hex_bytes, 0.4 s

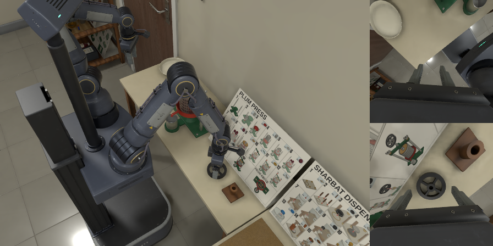R 132 1190 729, 0 100 0, -24 0 -97, 103. L -260 984 1206, 0 100 0, -24 0 -97, 43. Base. Camera 1236, -1 78 63, 100 1 0

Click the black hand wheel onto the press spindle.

7F97FF8417FC7FA7F00F38008008008008008009BC800800800
